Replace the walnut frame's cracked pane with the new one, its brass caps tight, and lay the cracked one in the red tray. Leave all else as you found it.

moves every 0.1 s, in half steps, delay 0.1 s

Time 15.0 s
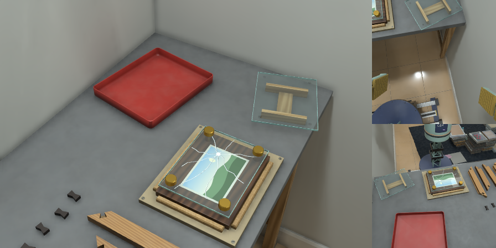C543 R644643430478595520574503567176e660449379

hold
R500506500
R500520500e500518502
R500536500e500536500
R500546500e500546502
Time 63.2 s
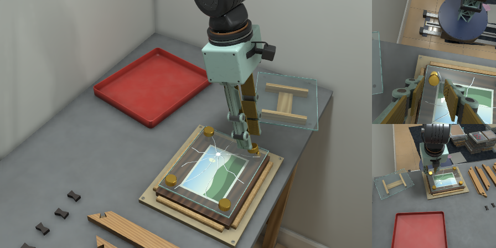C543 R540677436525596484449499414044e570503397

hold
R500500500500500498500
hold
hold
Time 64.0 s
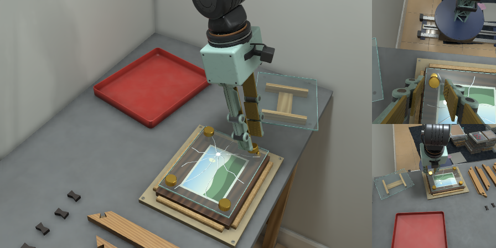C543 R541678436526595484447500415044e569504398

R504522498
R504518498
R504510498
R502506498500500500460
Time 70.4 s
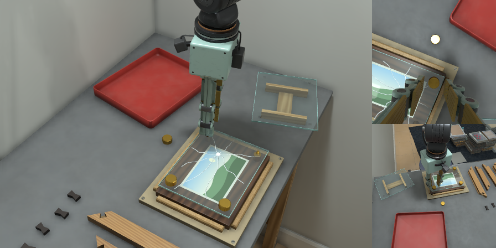C543 R518679449500600500527500596044e569502396

R500520500
R500518500
R500512500
R500506500500500500460
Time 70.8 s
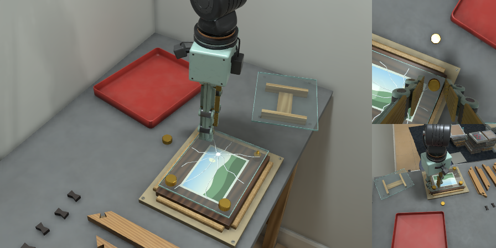C543 R518683449500600500527500596044e568504397

R500502500500500500460
R500500500500500500460
R500500500500500500460
hold
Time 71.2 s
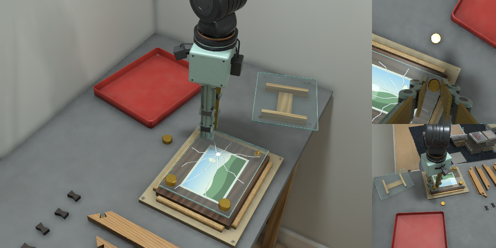C543 R518683449500600500527500596025e568505398

hold
hold
hold
R500500500500466500500
R500500500500432500500
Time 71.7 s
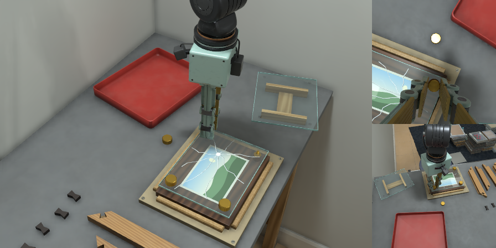C543 R518683449500600500518500598024e568504398

R500500500500418500500
R500500500500418500500
R500500500500418500500
R500500500500418500500
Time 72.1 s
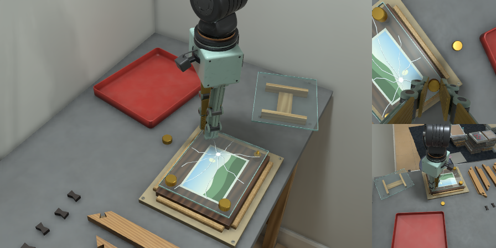C543 R518683449500600500458500591024e568504398

R500500500498418500500
R500500500498418500500
R500500500500418500500
R500500500502418498500
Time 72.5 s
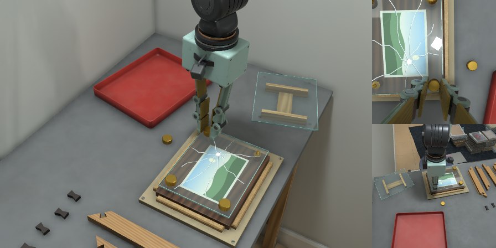C543 R518683449500600500413500550024e568504398

R500500500500418500500
R500500500500418500500
R500500500498418500500
R500500500500418500500
